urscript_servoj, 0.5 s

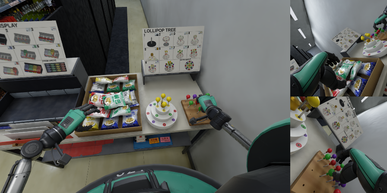R joints -28 38 2 108 -20 -32 45, 405 -422 99, 33 -35 -87, 93 -2 37, 34, tips 15 22 124, 24 72 125, 7 71 125, -10 40 66, -21 39 60. L joints -26 23 4 121 75 -39 -58, 387 161 187, 43 -36 -82, -62 54 -57, 64, tips 15 -7 124, 21 -86 125, 4 -86 125, -12 -87 121, -27 -89 109. Torso joints 427. Base. Camera 77 -16 675, 62 -13 -77, -21 -98 0
servoj([-0.4952, 0.6648, 0.0368, 1.8922, -0.3554, -0.5567, 0.7786]) # right
rq_move(163) # right
set_thumb([0.015, 0.022, 0.124]) # right
set_index([0.024, 0.072, 0.125]) # right
set_middle([0.007, 0.071, 0.125]) # right
set_ring([-0.010, 0.040, 0.066]) # right
set_little([-0.021, 0.039, 0.060]) # right
servoj([-0.4486, 0.3964, 0.0697, 2.1119, 1.3157, -0.6804, -1.0117]) # left
rq_move(86) # left
set_thumb([0.015, -0.007, 0.124]) # left
set_index([0.021, -0.086, 0.125]) # left
set_middle([0.004, -0.086, 0.125]) # left
set_ring([-0.012, -0.087, 0.121]) # left
set_little([-0.027, -0.089, 0.109]) # left
set_torso([0.427])
set_base([0.000, 0.000, 0.0000])

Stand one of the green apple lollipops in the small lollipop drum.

servoj([-0.4883, 0.6550, 0.0315, 1.8620, -0.4218, -0.5601, 0.7977]) # right
set_middle([0.006, 0.071, 0.125]) # right
set_little([-0.022, 0.039, 0.059]) # right
servoj([-0.4488, 0.3962, 0.0697, 2.1115, 1.3164, -0.6801, -1.0129]) # left
rq_move(87) # left
set_thumb([0.016, -0.008, 0.124]) # left
set_index([0.021, -0.087, 0.125]) # left
set_middle([0.003, -0.086, 0.125]) # left
set_base([0.000, 0.000, 0.0001])
